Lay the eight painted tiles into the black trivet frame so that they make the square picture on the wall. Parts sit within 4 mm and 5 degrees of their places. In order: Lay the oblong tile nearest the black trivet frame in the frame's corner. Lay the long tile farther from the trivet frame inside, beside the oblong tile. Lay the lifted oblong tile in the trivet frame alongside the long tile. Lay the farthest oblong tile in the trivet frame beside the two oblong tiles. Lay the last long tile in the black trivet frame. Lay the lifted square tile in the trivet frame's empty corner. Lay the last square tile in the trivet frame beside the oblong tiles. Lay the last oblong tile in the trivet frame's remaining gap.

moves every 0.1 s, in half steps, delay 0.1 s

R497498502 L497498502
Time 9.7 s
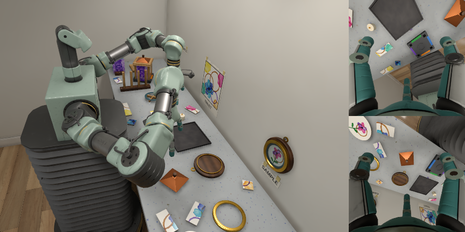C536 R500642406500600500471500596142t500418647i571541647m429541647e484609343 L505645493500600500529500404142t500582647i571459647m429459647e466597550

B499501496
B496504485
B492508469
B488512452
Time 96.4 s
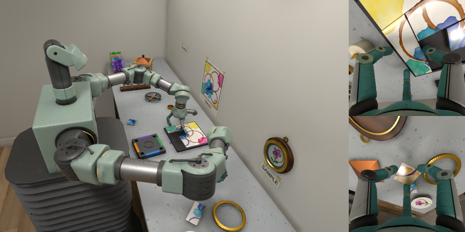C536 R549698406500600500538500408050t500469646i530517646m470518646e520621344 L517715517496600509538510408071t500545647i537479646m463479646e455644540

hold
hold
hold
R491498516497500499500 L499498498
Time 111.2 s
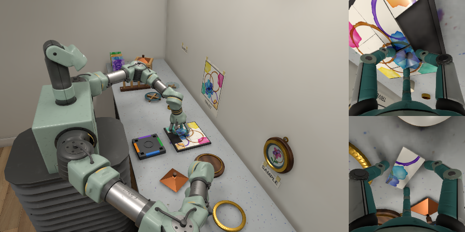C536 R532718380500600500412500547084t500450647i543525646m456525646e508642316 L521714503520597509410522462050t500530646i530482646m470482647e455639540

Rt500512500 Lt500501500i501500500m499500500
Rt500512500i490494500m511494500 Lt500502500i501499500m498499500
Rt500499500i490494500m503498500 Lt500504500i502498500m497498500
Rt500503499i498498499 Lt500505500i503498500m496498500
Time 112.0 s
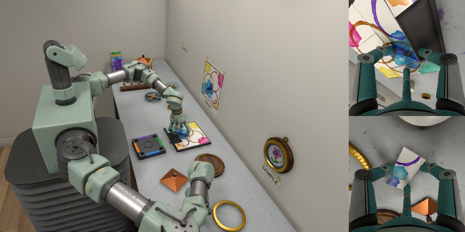C536 R532718380500600500412500547063t500460646i533520646m466521646e508642316 L521714503520598509410522462063t500537646i535479647m466480647e455639540

Rm504495500 Lt500504501
L500498500
Ri497495500 L501498502
Rm503494499 L504498502
L505498504
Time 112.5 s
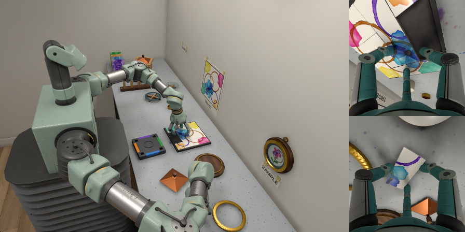C536 R532718380500600500412500547062t500460647i533520646m467520646e508642316 L522714503520598509410522462063t500540647i534480647m466480647e455639540

L507500503
Ri499495499 L508500504
L507500503t500499500
L507500503
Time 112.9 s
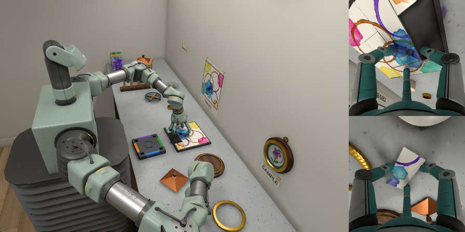C536 R532718380500600500412500547062t500460647i533520646m466520646e508642316 L523714504520598509410522462064t500542647i534480647m466480647e456639539

L507500503t500498500
L507500503t500498500
Rm502494500 Lt500498500
Lt500498500
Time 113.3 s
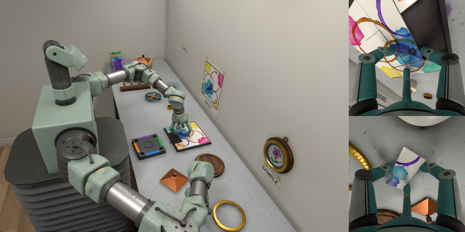C536 R532718380500600500412500547062t500460647i533520646m466520646e508642316 L524714504520598509410522462063t500540647i534480647m466480647e456639539

L494500499
L491498497
Lt500499500
hold
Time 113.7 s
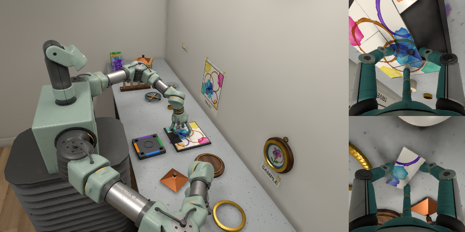C536 R532718380500600500412500547062t500460647i533520646m466520646e508642316 L523714504520598509410522462061t500538647i534480647m466480647e456639539

hold
Lt500501500
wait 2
R497482499 L497478499t500501500
R498462501 L499456503499498498500
R497426507500498500500 L502424518495492503500
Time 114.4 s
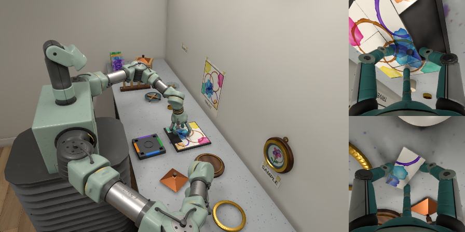C536 R532718380500600500412500547063t500460647i533520646m466520647e508642316 L523714504520598509410522462062t500539647i534480647m466480647e456639539

R494404521500492500500 L508406541493480507500
R486408555499474498500 L514408575488466511500
R479432591499458498500 L521424604486452512500
R473464621499444498500 L524444619484446513500
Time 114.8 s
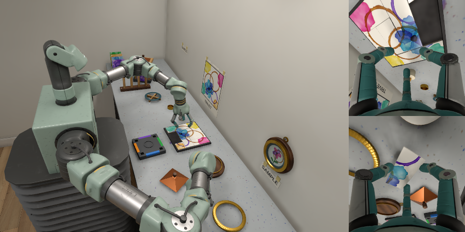C536 R532705383500600500410500544063t500459647i533520646m466520647e509636317 L524700509517598507413518454062t500539647i534480647m466480647e454631541

R472484634501440497500 L525454618487446513500
R471494637501438497500 L522460605489450512500
R470496635501438497500 L519464590492456513500
R470496635501442497500 L515470577493462512500
